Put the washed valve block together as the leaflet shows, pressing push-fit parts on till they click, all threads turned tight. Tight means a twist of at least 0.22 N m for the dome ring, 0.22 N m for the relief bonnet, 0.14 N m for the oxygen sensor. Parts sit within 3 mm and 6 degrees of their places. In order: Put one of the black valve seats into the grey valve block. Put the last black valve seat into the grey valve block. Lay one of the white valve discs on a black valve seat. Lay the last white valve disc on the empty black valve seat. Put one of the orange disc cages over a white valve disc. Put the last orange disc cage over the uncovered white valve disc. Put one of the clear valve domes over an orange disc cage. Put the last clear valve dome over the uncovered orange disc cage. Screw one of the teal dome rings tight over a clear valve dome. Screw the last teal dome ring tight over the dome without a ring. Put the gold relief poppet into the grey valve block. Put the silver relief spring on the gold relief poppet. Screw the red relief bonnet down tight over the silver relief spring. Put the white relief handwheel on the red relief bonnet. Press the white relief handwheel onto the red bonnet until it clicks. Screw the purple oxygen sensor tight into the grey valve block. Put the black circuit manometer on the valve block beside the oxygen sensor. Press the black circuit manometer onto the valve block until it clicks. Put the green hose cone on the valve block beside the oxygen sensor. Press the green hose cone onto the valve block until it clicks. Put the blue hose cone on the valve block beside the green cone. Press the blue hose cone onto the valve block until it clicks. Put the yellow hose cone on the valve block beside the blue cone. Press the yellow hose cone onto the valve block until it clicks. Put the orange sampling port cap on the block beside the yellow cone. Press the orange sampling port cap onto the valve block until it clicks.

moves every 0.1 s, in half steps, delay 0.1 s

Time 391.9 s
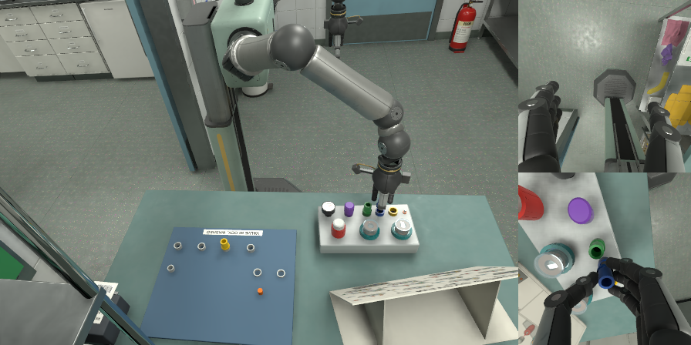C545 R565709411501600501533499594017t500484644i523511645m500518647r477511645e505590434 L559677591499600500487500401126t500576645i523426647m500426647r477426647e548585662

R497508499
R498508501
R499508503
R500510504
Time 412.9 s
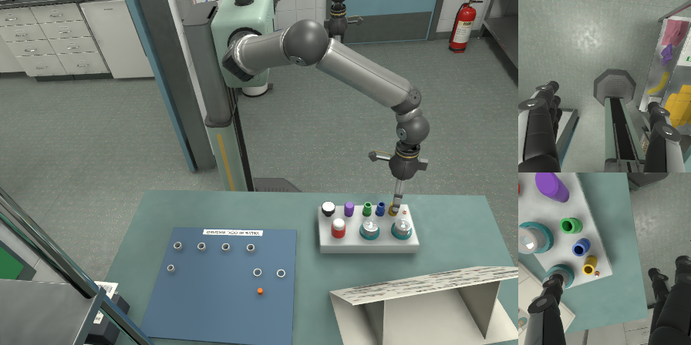C545 R577704418500600500533500594126t500426646i523600631m500574647r477601630e513590439 L559677591499600500487500401126t500576645i523426647m500426647r477426647e548585662

R485492496500498500500t500504500m500495500
R469486486500496500500t500508500m500492500
R450488475500488500500t500510500m500490500
R430496465500480500500t500510499m500490499
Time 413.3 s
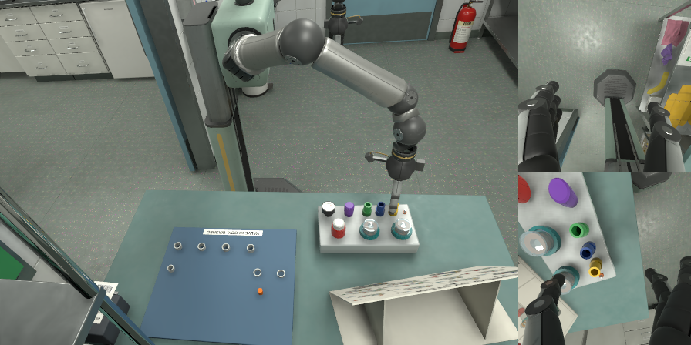C545 R573703415500600500531500595118t500431646i523602629m500567647r477602629e510589438 L559677591499600500487500401126t500576645i523426647m500426647r477426647e548585662

R411500454500474500500t500508499m500490499
R399502446499470498500t500506500m500490500e434486478
R393502442499468498500t500506500m500489500e434484483
R388502441500466500500t500506500m500489500
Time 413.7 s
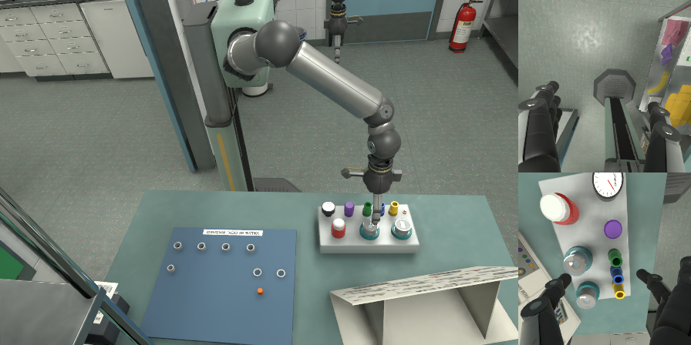C545 R554703405501600500511500599096t500440645i523602629m500554646r477602629e497586433 L559677591499600500487500401126t500576645i523426647m500426647r477426647e548585662

R386504441500466500500t500508499m500488500
R388506442498468501500t500508499m500489500
R388510441498468501500t500508499m500488500
R388514441498466501500t500508500m500488500
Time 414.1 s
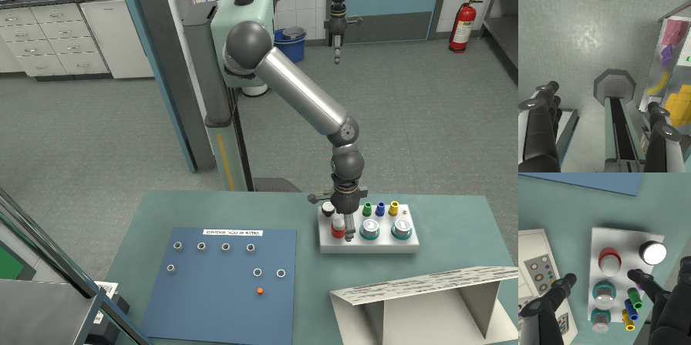C545 R532705393501600500489500599077t500448645i523602629m500542646r477602629e482584430 L559677591499600500487500401126t500576645i523426647m500426647r477426647e548585662

R388520441500466500500t500509500m500488500e472502498
R390524441500468500500t500509500m500488500
R393526442498468501500t500509500m500490500
R392528441498468501500t500510500m500495500
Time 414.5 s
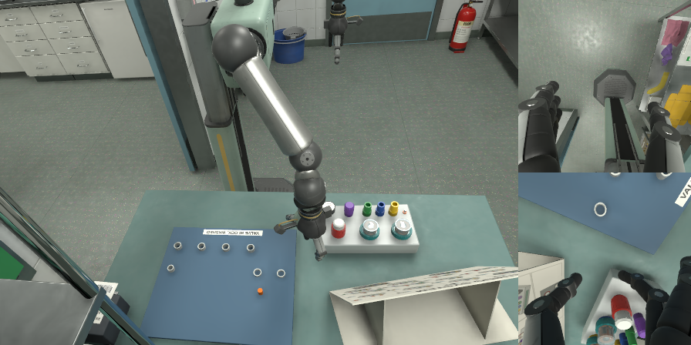C545 R505710378500600500461500592051t500458645i523602629m500526647r477602629e474584429 L559677591499600500487500401126t500576645i523426647m500426647r477426647e548585662

R393530442499468498500t500511500m500497500
R394528444499468498500t500512500
R400526448499470498500t500512500
R412522455498474501500t500504499i500499501m500491498r500499501
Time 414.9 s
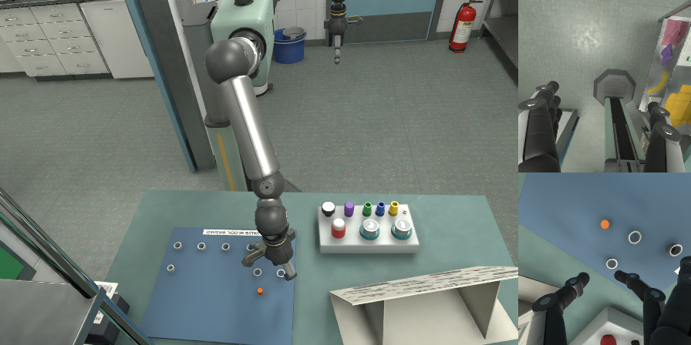C545 R482716366500600500440500580035t500470645i523602629m500522646r477602629e469590426 L559677591499600500487500401126t500576645i523426647m500426647r477426647e548585662

R433520466498484501500t500517494i500496504m500471487r500497503
R453520476498492501500t500502500i500501500m500501500r500501500
R472520489t500503500i500501500m500502501r500501500
R488518497t500497503m500516506r500501499
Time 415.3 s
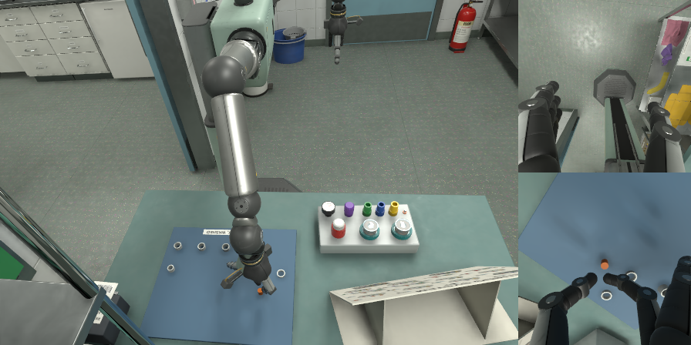C545 R469721358500600500431500573013t500479643i523602630m500510643r477602629e466597423 L559677591499600500487500401126t500576645i523426647m500426647r477426647e548585662

R496510500i500501499
R499502503t500499501
hold
hold
hold
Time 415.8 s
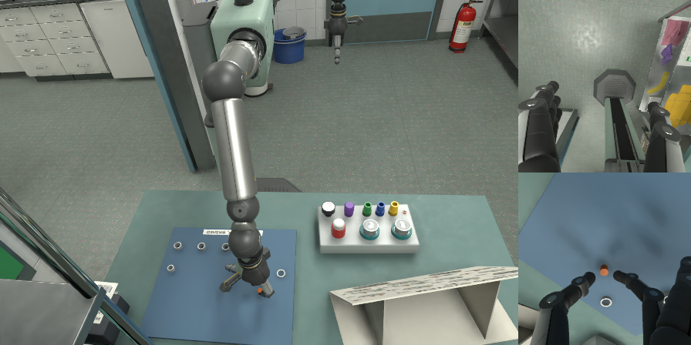C545 R468723358500600500431500573026t500477645i523603629m500521647r477603629e466600422 L559677591499600500487500401126t500576645i523426647m500426647r477426647e548585662

hold
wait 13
R500510504
R503522505501500497500
R502524504
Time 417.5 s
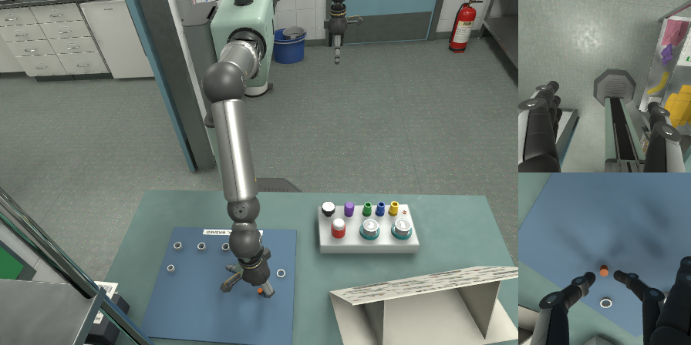C545 R468725359500600500432500573026t500477645i523603629m500521647r477603629e466600422 L559677591499600500487500401126t500576645i523426647m500426647r477426647e548585662

R500518500
R498510501
hold
hold
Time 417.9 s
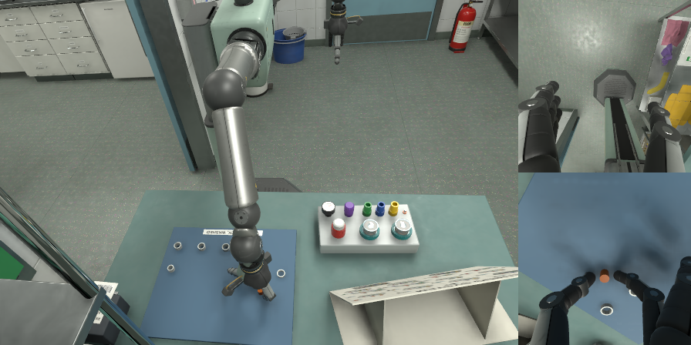C545 R469729358501600500432500573026t500477645i523603629m500521647r477603629e465604420 L559677591499600500487500401126t500576645i523426647m500426647r477426647e548585662

Rt500504500m500497500
Rt500505500m500495500
Rt500505500m500495500
Rt500505500m500495500
Rt500505500m500495500
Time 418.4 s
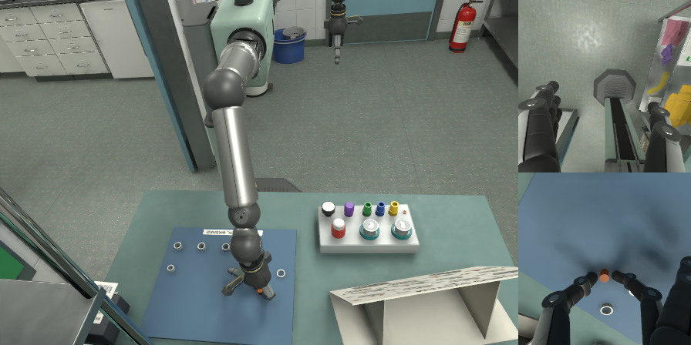C545 R469729358501600500431500573019t500481645i523603629m500517647r477603629e465604421 L559677591499600500487500401126t500576645i523426647m500426647r477426647e548585662

Rt500505500m500495500
Rt500505500m500495500
Rt500502499m500497498
Rt500504498i500496503m500492496r500496504
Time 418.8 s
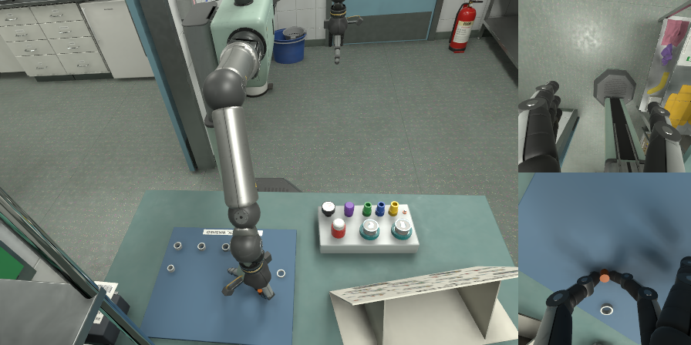C545 R469729358501600500431500573011t500485645i523603629m500514647r477603629e465604421 L559677591499600500487500401126t500576645i523426647m500426647r477426647e548585662

Ri500494505m500491496r500494505
Rt500505498i500494505r500494505
Ri500494505r500494505
Ri500494505r500494505
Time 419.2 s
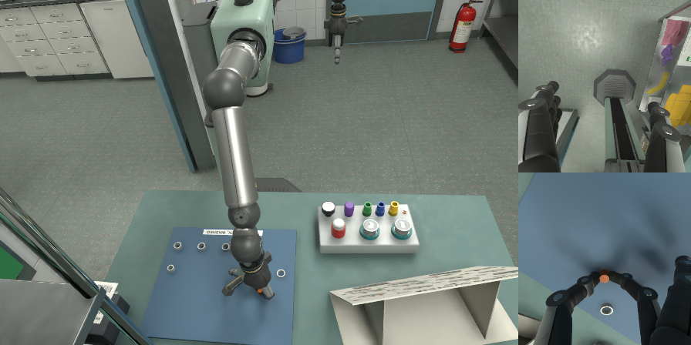C545 R469729358501600500431500573010t500485645i523599632m500512646r477598633e465604421 L559677591499600500487500401126t500576645i523426647m500426647r477426647e548585662

Ri500493505r500493505
Rr500497502
R502488504
R505472506t500506498i500497502r500498501
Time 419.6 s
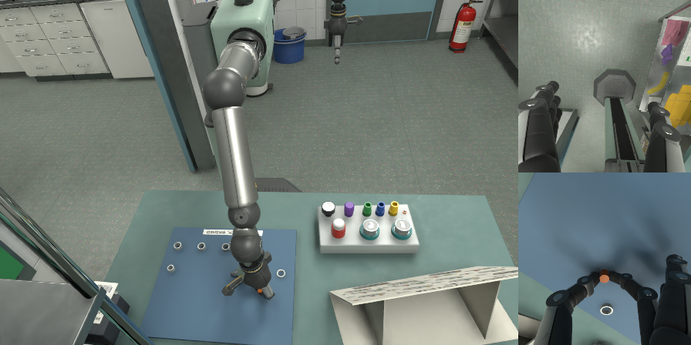C545 R469729358501600500431500573009t500485645i523590639m500512646r477591639e465604421 L559677591499600500487500401126t500576645i523426647m500426647r477426647e548585662

R522460514500504500500
R548456526500510500500i500497502r500496502
R575454537500514500500t500505498i500498501r500496502
R597452547501520502500i500499500r500496502
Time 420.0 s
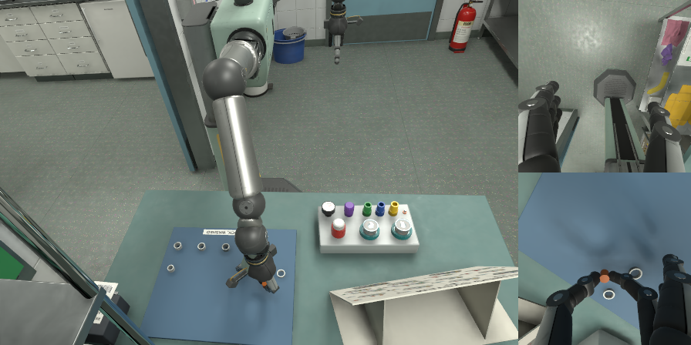C545 R473723360501600500433500574009t500486645i523588641m500513646r477589640e467597423 L559677591499600500487500401126t500576645i523426647m500426647r477426647e548585662

R606452551501524502500r500496502
R613450555500524500500i500498501r500496502
R611450556500524500500i500497502
R613450555501526502500e542472518
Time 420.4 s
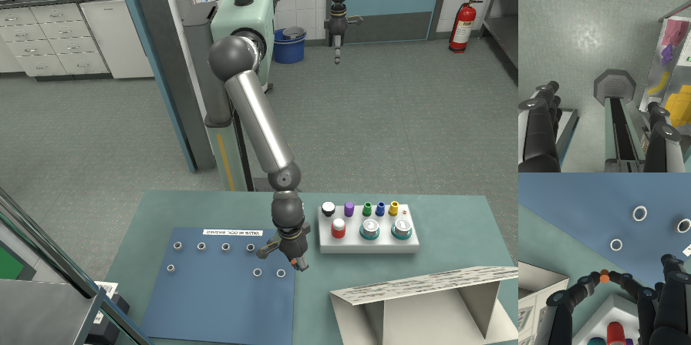C545 R494713370500600500446500584009t500486645i523586641m500513646r477584642e472588427 L559677591499600500487500401126t500576645i523426647m500426647r477426647e548585662

R613454555501526502500
R614456554500524500500
R615468556500526500500
R615484556500526500500
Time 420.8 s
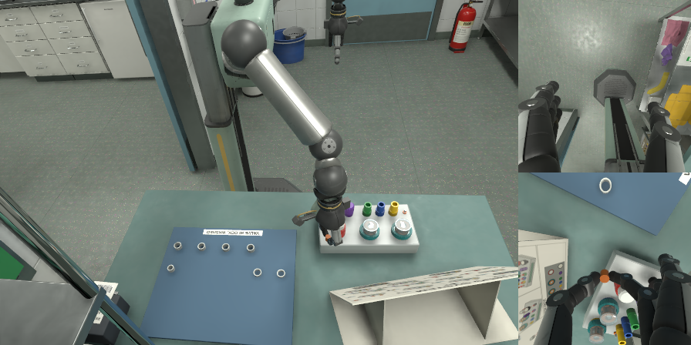C545 R523703383500600500465500594009t500486645i523583643m500513646r477582643e480582431 L559677591499600500487500401126t500576645i523426647m500426647r477426647e548585662

R620498556500526500500
R622506557500526500500
R621510560502528499500
R621508560502528499500
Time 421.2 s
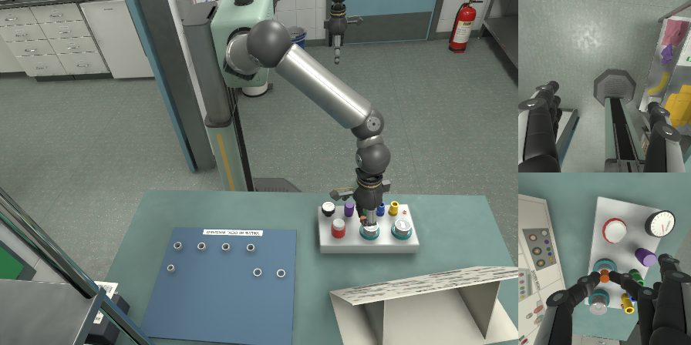C545 R549702394499600499484500599009t500486645i523583643m500513646r477582643e495586432 L559677591499600500487500401126t500576645i523426647m500426647r477426647e548585662

R615508556499526498500
R606510551499522498500
R581520541500516500500
R552534526
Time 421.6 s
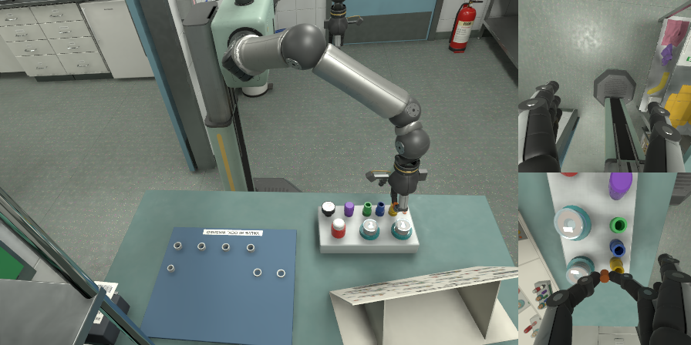C545 R575705406499600500504500600009t500486645i523583643m500513646r477582643e514592438 L559677591499600500487500401126t500576645i523426647m500426647r477426647e548585662

R525538515501502497500
R508530507
R501518502
hold
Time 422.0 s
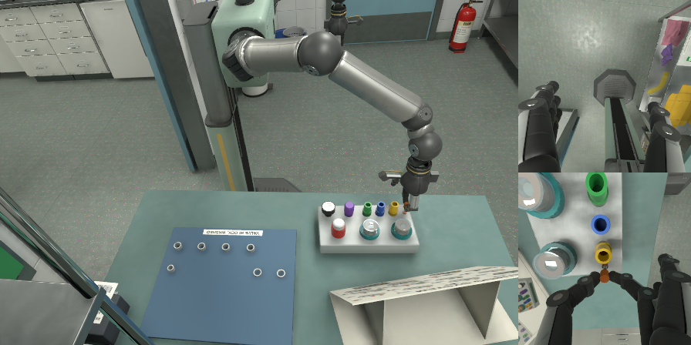C545 R583712410499600500508500600009t500486645i523583643m500513646r477582643e521599440 L559677591499600500487500401126t500576645i523426647m500426647r477426647e548585662

hold
hold
hold
hold
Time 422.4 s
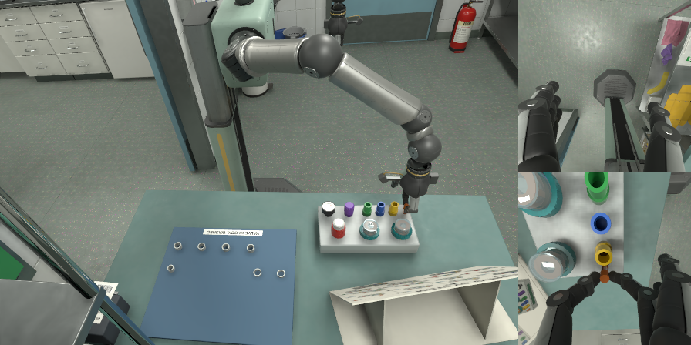C545 R583714410500600500508500600009t500486645i523583643m500513646r477582643e521600440 L559677591499600500487500401126t500576645i523426647m500426647r477426647e548585662

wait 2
R497498504499500498500
R498502505498500496500
R498504505498500496500
R497504504
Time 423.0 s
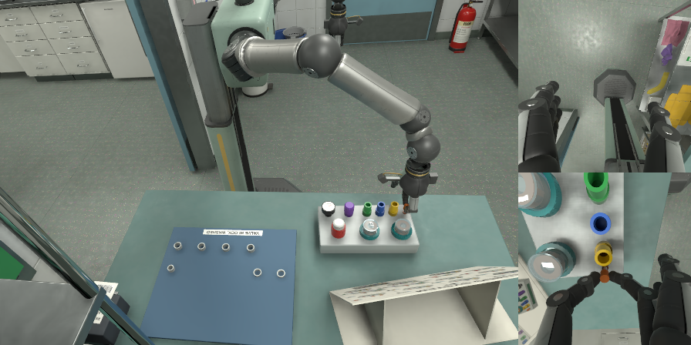C545 R583714410501600500508500600009t500486645i523583643m500513646r477582643e521600440 L559677591499600500487500401126t500576645i523426647m500426647r477426647e548585662

R499504503
R499506503
R496508502
R496506502
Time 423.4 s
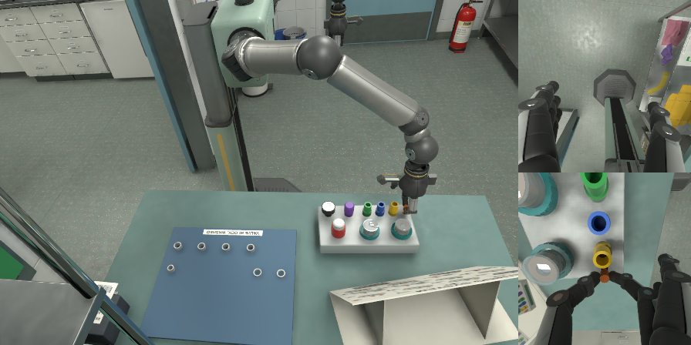C545 R583716410502600499508500600009t500486645i523583643m500513646r477582643e521600439 L559677591499600500487500401126t500576645i523426647m500426647r477426647e548585662

R496506502
R499506503
R499504503
hold
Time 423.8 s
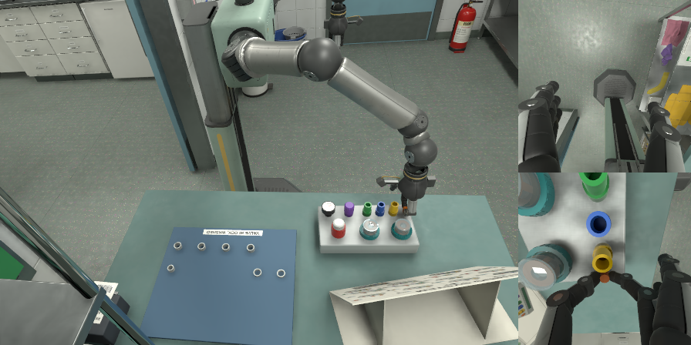C545 R583718410502600499508500600009t500486645i523583643m500513646r477582643e521602439 L559677591499600500487500401126t500576645i523426647m500426647r477426647e548585662

hold
R496498502t500504498i500501499m500494498
Rt500501500i500500499m500498500
Rt500499500i500500501m500501500
hold
Rt500499500i500499501
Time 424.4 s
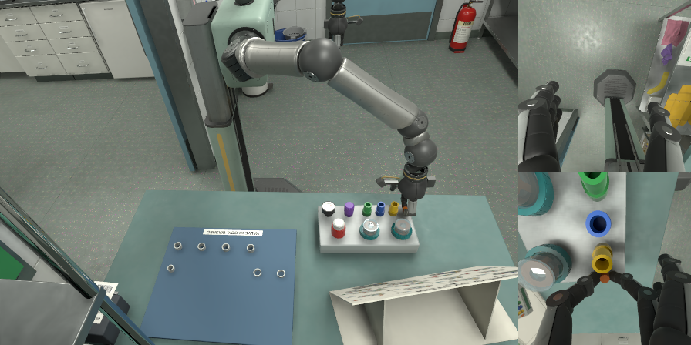C545 R583718410502600499508501600011t500485645i523584643m500514647r477582643e521602439 L559677591499600500487500401126t500576645i523426647m500426647r477426647e548585662

Rt500499500i500501499m500501500
Rt500497500m500503500
Rt500495500i500506497m500505500r500507496
Ri500511493r500512492
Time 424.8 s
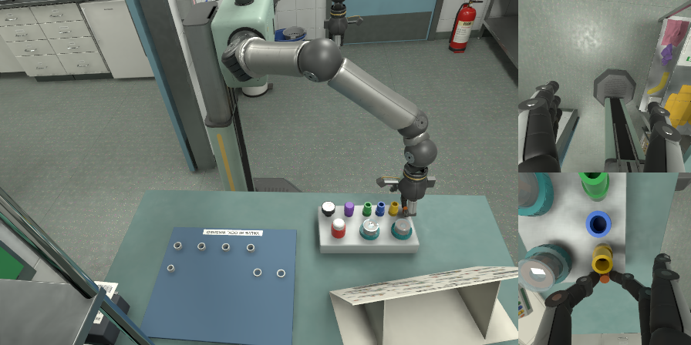C545 R583718410502600499508500600014t500484645i523581645m500515647r477582643e521602439 L559677591499600500487500401126t500576645i523426647m500426647r477426647e548585662

Ri500517488r500513491
R499494503i500512491r500511493
R499480503t500496500i500508494m500504500r500507495
R498466505t500493500i500507494m500507500r500506496
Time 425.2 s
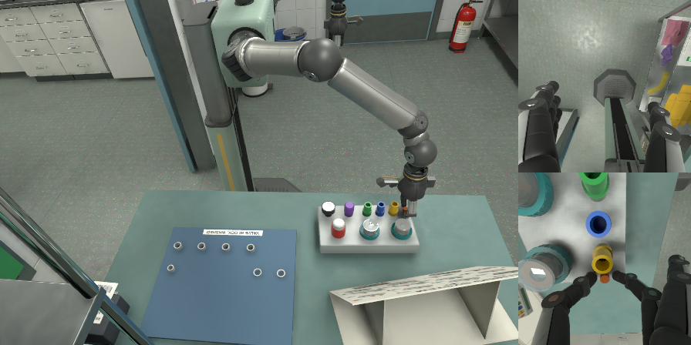C545 R583718410502600499508500600022t500479645i523595636m500519647r477596634e521602439 L559677591499600500487500401126t500576645i523426647m500426647r477426647e548585662

R498468519t500492500m500508500r500504496
R498480532501500502500
R502492537502500504500t500496500i500502498
R501504530
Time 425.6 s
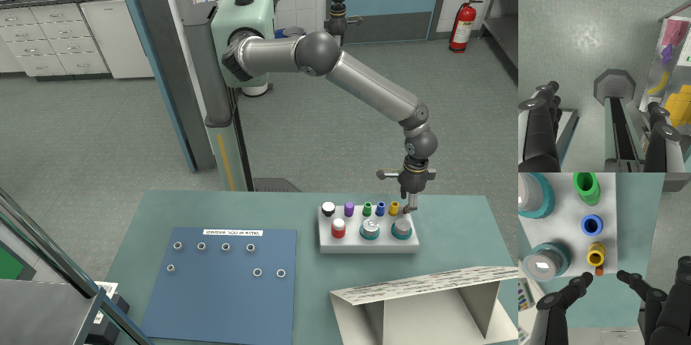C545 R583713413502600500508500600036t500473645i523601630m500527647r477601630e520598440 L559677591499600500487500401126t500576645i523426647m500426647r477426647e548585662

R499514521499500503500
R497518508r500501500
R497520504
R496530502
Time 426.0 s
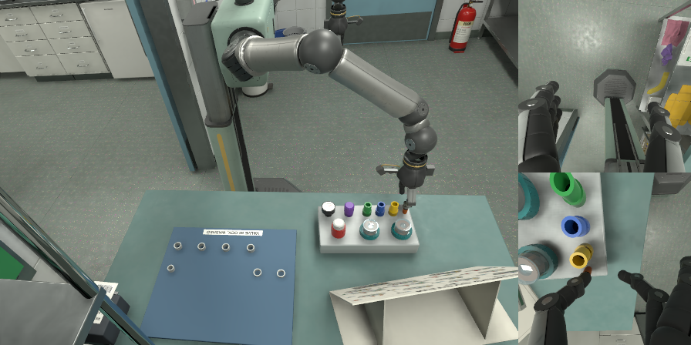C545 R584714417500600499508501600039t500471645i523602629m500528647r477603629e522598441 L559677591499600500487500401126t500576645i523426647m500426647r477426647e548585662

R496538502
R496544502
Rt500500502
R496542502
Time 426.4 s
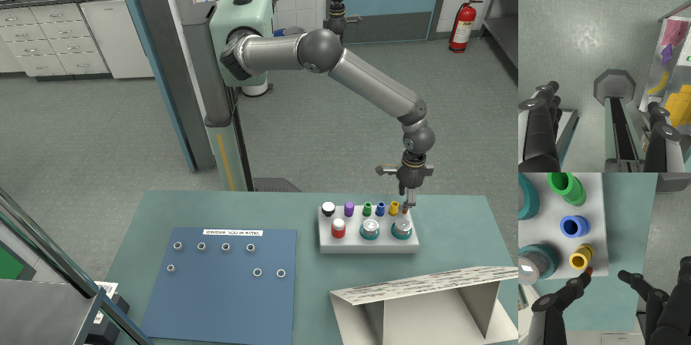C545 R584715417501600496508504600039t500471643i523602629m500528647r477603629e523599442 L558677592500600500487500401126t500576645i523426647m500426647r477426647e548585661

Rt500500503
hold
Rt500499504
R496542502
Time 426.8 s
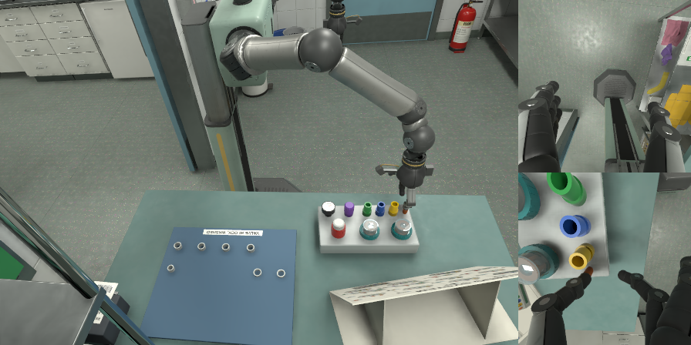C545 R584715417500600494509506599039t500471643i523602629m500528647r477603629e524599442 L558677592499600500487500401126t500576645i523426647m500426647r477426647e548585661

R496546502513498500500t500499504
R496548502t500499504
R496550502t500499504
Rt500499504
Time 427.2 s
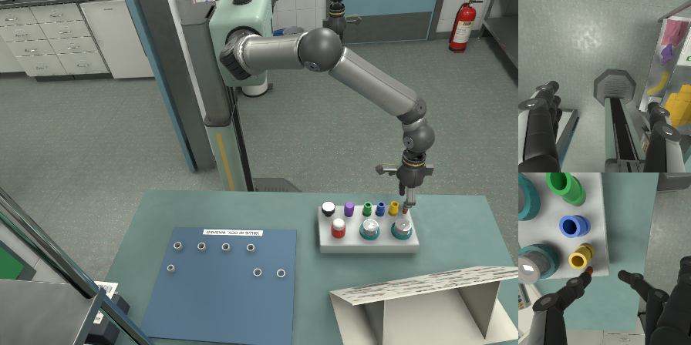C545 R584715417500600494509506599039t500471644i523602629m500528647r477603629e524599442 L558677592500600500487500401126t500576645i523426647m500426647r477426647e548585661

hold
Rt500498504
hold
R496550502
R496540502t500497504
R496526502
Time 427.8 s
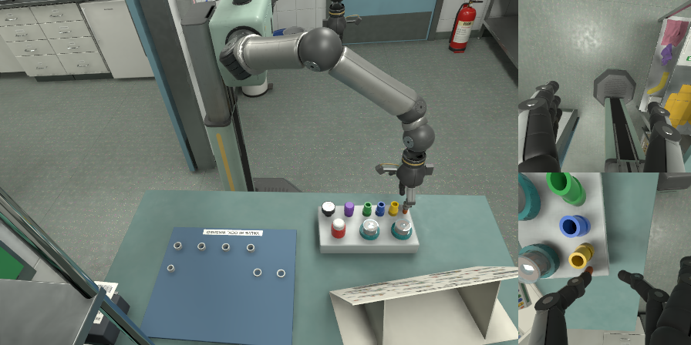C545 R584715418500600493509506599039t500471645i523602629m500528647r477603629e524599443 L558677592500600500487500401126t500576645i523426647m500426647r477426647e548585661

R496510500
R496492500t500498502
R496480506t500494501m500504500
R497466517t500491499m500507500
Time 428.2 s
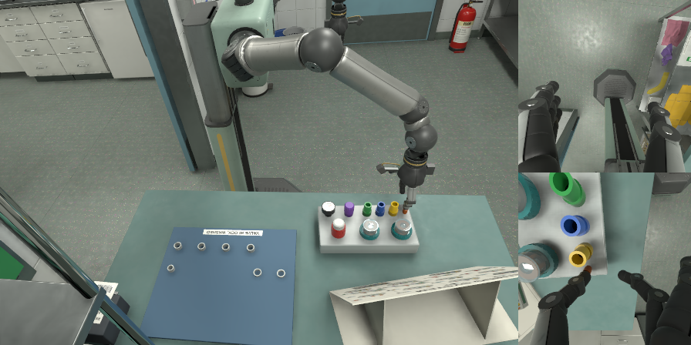C545 R584713418499600498508502600041t500469648i523602629m500528647r477603629e522598442 L559677591499600500487500401126t500576645i523426647m500426647r477426647e548585662

R497452537t500491497m500510500
R502444556t500490497m500511500e491470509
R506442568t500490498m500512500e492478506
R506444568t500489499m500512500e494482505
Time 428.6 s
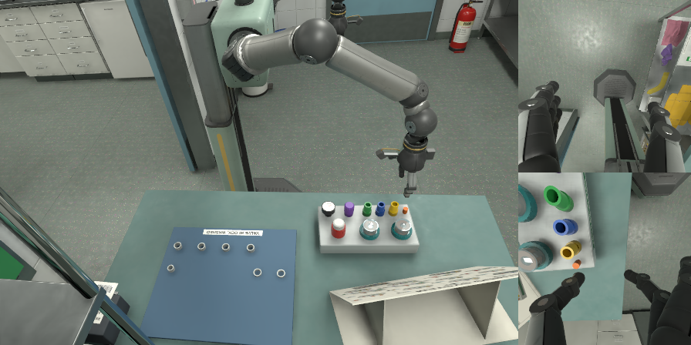C545 R585703427500600500508500600062t500459646i523602629m500539647r477603629e519592442 L559677591499600500487500401126t500576645i523426647m500426647r477426647e548585662

R505454557t500488499m500512500e498484510
R504464545e502490508
R502474532498498501500m500505500e504498505
R501482521e505502502
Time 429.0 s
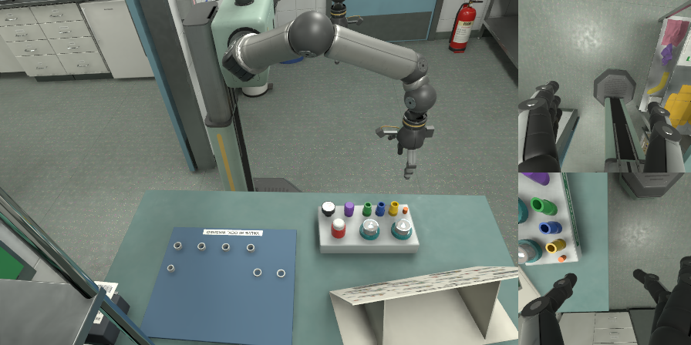C545 R586694438500600500508500600086t500448645i523602629m500551647r477603629e516588443 L559677591499600500487500401126t500576645i523426647m500426647r477426647e548585662

R499492512500500500500
hold
hold
hold
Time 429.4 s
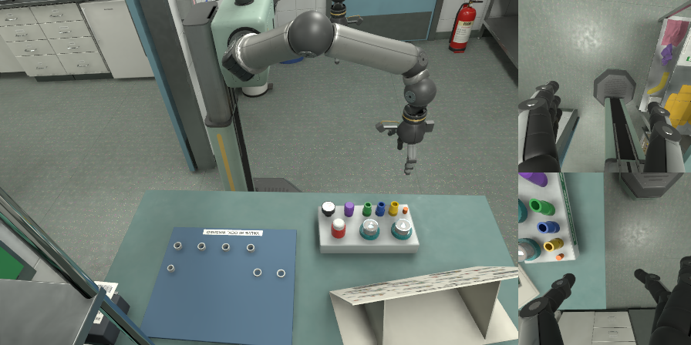C545 R587693440500600500508500600089t500446645i523602629m500553647r477603629e516588443 L559677591499600500487500401126t500576645i523426647m500426647r477426647e548585662

hold
hold
hold
hold
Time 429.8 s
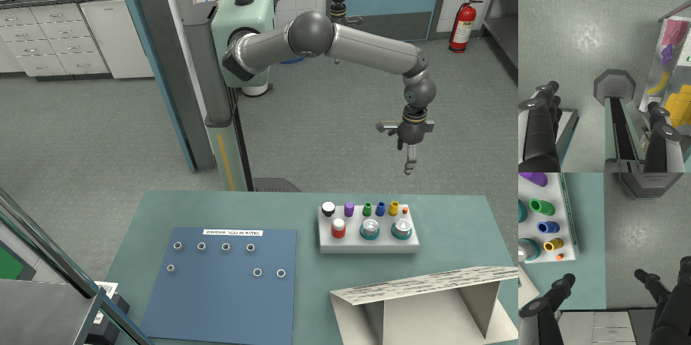C545 R587693440500600500508500600089t500446645i523602629m500553647r477603629e516588443 L559677591499600500487500401126t500576645i523426647m500426647r477426647e548585662

hold
hold
hold
hold
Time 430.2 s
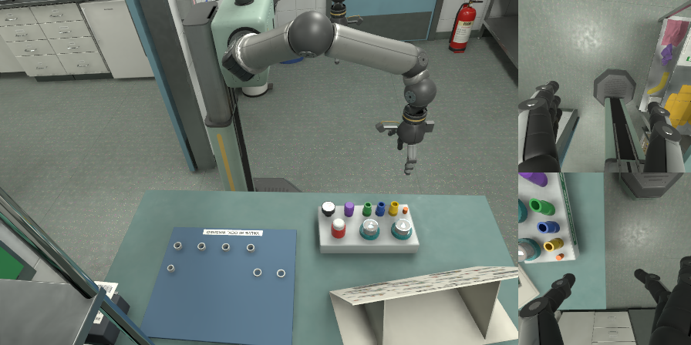C545 R587693440500600500508500600089t500446645i523602629m500553647r477603629e516588443 L559677591499600500487500401126t500576645i523426647m500426647r477426647e548585662

done
